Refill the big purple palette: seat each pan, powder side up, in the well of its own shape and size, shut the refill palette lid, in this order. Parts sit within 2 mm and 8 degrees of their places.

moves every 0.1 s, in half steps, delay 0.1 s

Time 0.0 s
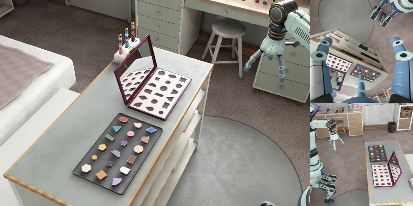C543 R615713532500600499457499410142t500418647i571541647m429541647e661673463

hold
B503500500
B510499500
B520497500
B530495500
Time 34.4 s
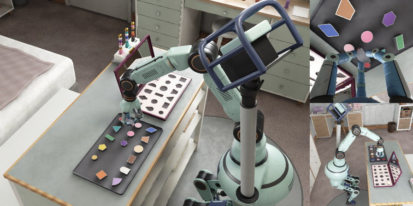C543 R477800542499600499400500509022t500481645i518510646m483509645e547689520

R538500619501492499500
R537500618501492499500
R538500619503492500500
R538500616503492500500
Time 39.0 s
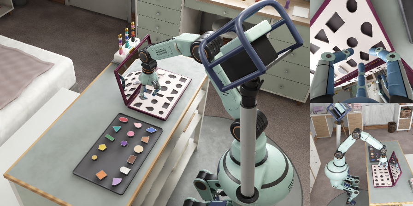C543 R495799583500600501400500506043t500470646i526514647m475515647e553692537

R476500372497512500500
R476500372497512500500
R474500376497512500500
R473500372497512500500
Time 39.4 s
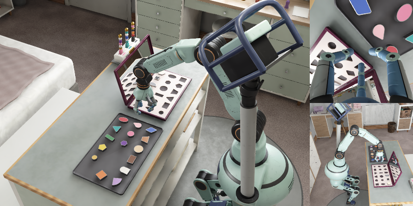C543 R490799555500600501401500515043t500470646i526515647m475515647e554686525

R474500373497512500500
R474500373499514501500
R476500375499514501500
R474500373497512500500
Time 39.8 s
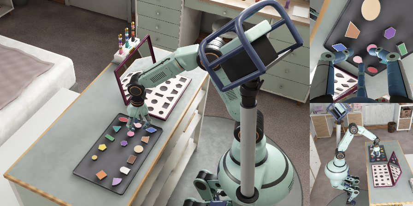C543 R484799527500600501403499525043t500470646i526515647m475515647e554684516

R474502373497512500500
R474502373497512500500
R474504373497512500500
R476508380497512500500
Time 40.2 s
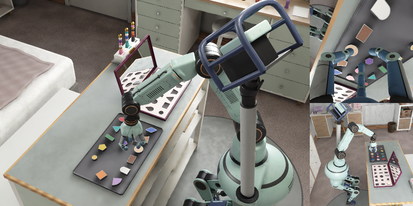C543 R479799499500600501406500534043t500470646i526515647m475515647e551685507

R476508394497510500500
R482510417497508500500
R490510446499506501500
R494506472
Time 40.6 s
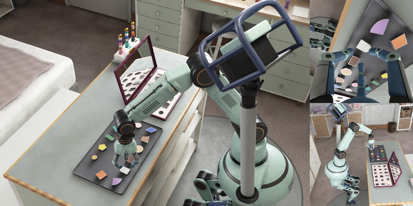C543 R475801477500600500409500540043t500470646i526515647m475515647e545689499

hold
hold
hold
R500500500
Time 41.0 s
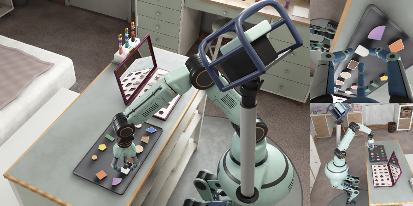C543 R474802475500600500409500541043t500470646i526515647m475515647e544690497

R500506500500498500500
R499516501500496500500
R499526501500494500500
R499530501
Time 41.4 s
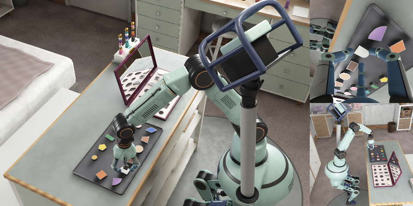C543 R474804475500600500408500539043t500470646i526515647m475515647e543690497

R499528501
R500522500
R500512500
hold
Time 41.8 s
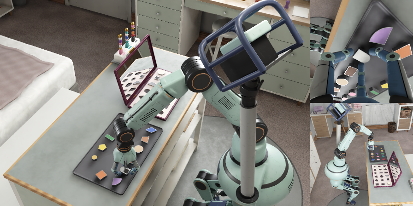C543 R474810475500600500408500538043t500470646i526515647m475515647e540693496

hold
Rt500506500i494497500m505497500
Rt500502500i498499500m502499500
Rt500504499i493496498m507496498
Rt500505500i495497500m505497500
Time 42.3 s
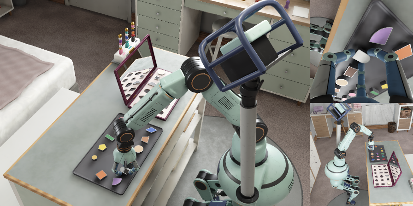C543 R474810475500600500408500538035t500474646i522513646m478513646e540693496

Rt500504500
Rt500501500i497499499m502499499
R500502500t500504498i492496496m507496496
Rt500508496i488493494m512493494
hold
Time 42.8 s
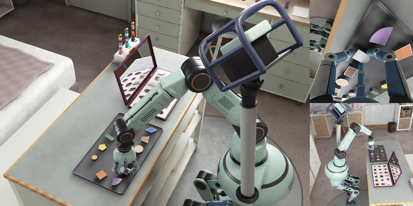C543 R474810475500600500408500538032t500475647i521512647m479512646e540693496

Rm512494495
hold
Rm511495495
hold
R500498500
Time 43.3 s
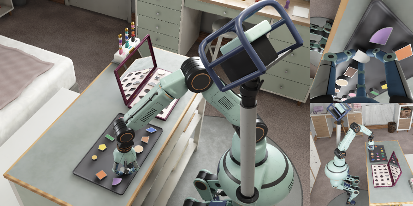C543 R474810475500600500408500538031t500476646i520511646m480511646e540693496

R500482500
R500466503
R503466517i488495494
R507470537
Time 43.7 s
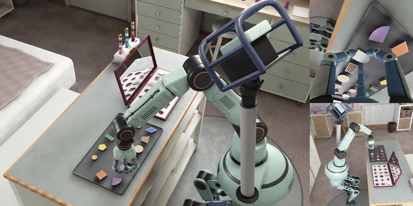C543 R474805476500600500407500538031t500476646i520511646m480511646e542692497

R513476570
R518482600
R521490620
R523496627501500499500
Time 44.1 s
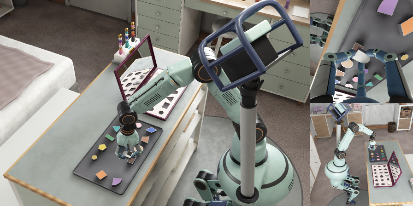C543 R477801493499600499408500538031t500476646i520511646m480511646e547687503

R521498628
R521498628
R523500627
R523500627
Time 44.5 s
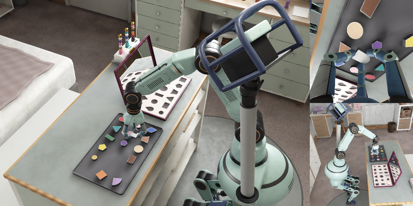C543 R482800522500600499408500538031t500476646i520511646m480511646e552685513

R521500628
R521500628
R521500628
R521500628
